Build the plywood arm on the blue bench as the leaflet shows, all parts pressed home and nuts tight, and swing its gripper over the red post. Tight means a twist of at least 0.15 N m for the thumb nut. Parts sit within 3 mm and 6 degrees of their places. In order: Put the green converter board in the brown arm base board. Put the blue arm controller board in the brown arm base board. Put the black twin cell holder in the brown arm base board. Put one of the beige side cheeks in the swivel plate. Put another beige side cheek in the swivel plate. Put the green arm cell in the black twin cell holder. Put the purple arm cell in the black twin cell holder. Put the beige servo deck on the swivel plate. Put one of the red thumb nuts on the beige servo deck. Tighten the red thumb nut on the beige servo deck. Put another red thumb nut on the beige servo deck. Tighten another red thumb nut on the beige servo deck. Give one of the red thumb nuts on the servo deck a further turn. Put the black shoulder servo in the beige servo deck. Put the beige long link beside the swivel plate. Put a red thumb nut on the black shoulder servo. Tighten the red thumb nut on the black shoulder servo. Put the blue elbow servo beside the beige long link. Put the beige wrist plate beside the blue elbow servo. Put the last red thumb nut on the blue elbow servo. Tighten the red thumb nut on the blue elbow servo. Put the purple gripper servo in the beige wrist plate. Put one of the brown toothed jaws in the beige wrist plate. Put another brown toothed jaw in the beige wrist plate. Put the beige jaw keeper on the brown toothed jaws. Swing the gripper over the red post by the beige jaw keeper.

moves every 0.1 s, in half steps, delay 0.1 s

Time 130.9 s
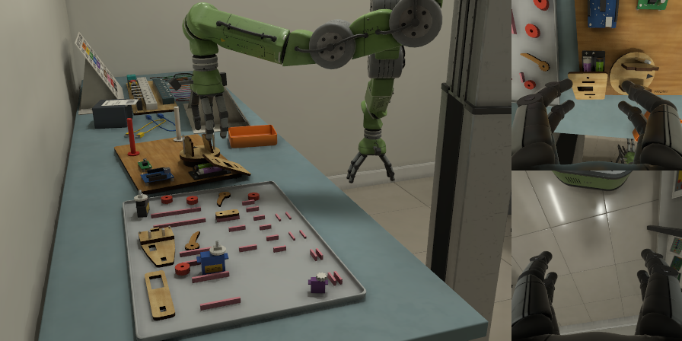C521 R601677685499600500400500495126t518426647i518574647m482574647r482426647e592564629 L472590560500600502462498593071t518544647i518457646m482456647r482544646e542538538

hold
hold
L490506513
hold
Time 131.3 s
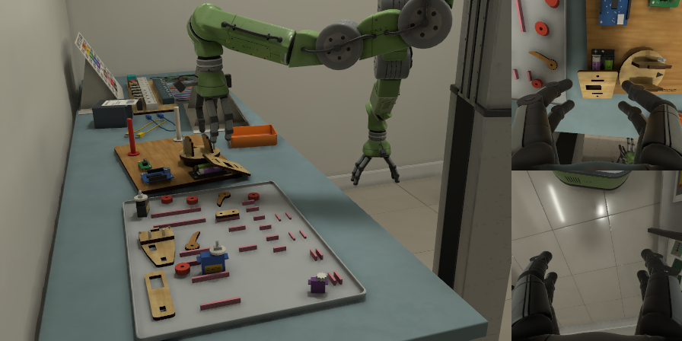C521 R602678683500600500400500494126t518426647i518574647m482574647r482426647e596565625 L472591559501600502462499593071t518544647i518457646m482456647r482544646e545538533

hold
hold
hold
hold
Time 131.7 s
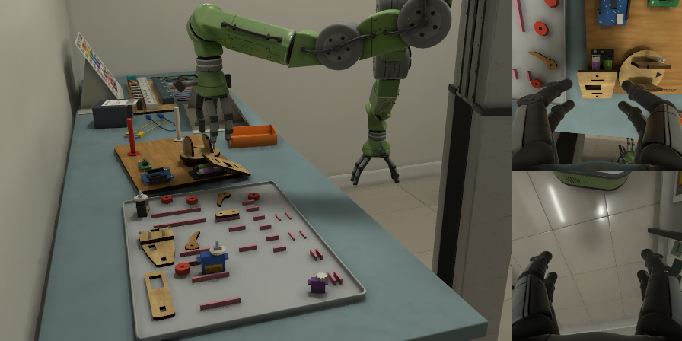C521 R602677682500600500400500494126t518426647i518574647m482574647r482426647e596564625 L473591557500600502462498593071t518544647i518457646m482456647r482544646e545538533

hold
hold
L504502502497500507500t500503500i500497500m500497500r500503500
L507502499495500515500t500508500i500491500m500492500r500509500
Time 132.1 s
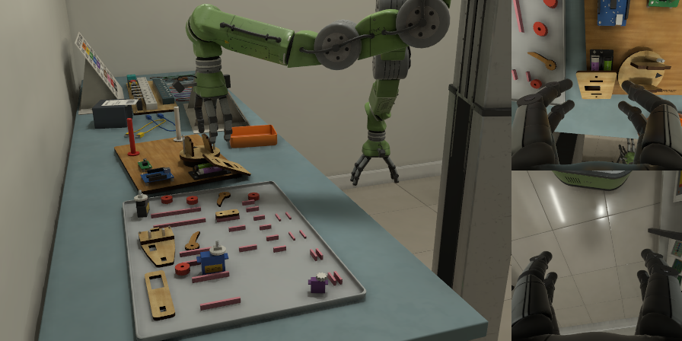C521 R602678683500600500400500494126t518426647i518574647m482574647r482426647e596564625 L472591558500600502462499593072t518544647i518456646m482456647r482544646e545538533

L510504498492500523500t500510500i500490500m500490500r500510500
L511506500490498526500i500492500r500508500
L510510502490498528500
L507510503490498526500
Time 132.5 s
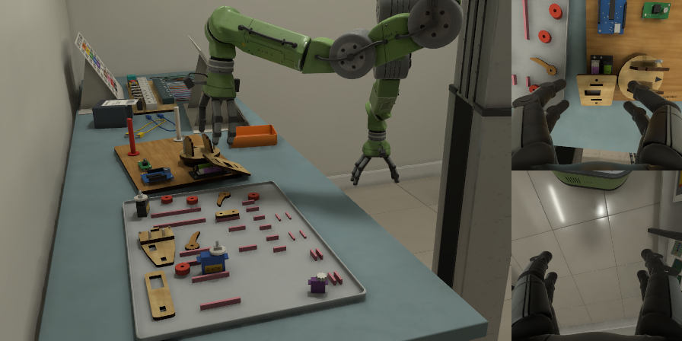C521 R602677683500600500400500494126t518426647i518574647m482574647r482426647e596564625 L473592558483599495462498592091t518554647i518447647m482447647r482553647e553543533

L507510503490498526500
L508510501490500528500
L508512501490500528500
L509514500490500526500
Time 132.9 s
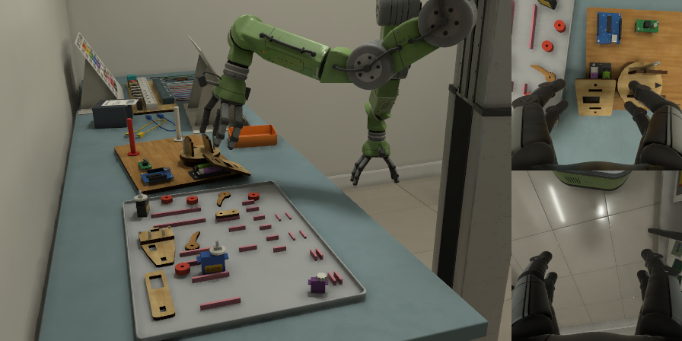C521 R602677683500600500400500494126t518426647i518574647m482574647r482426647e596564625 L474595559464593488462497592092t518554647i518446647m482446647r482554647e563549532

L506528501494500517500
L504540500
L503530499
hold
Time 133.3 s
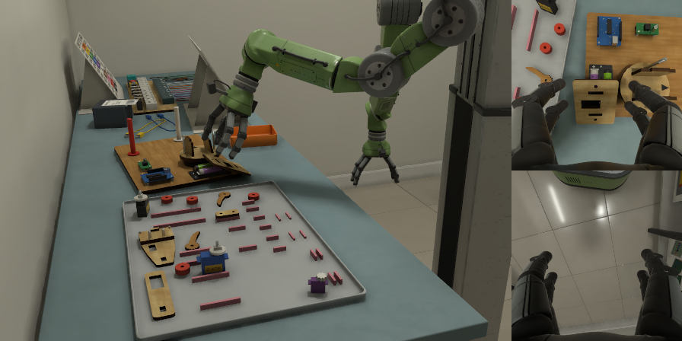C521 R602677683500600500400500494126t518426647i518574647m482574647r482426647e596564625 L475601559456588484462497592092t518554647i518446647m482446647r482554647e568553530

L501500498
hold
hold
hold
L503510499
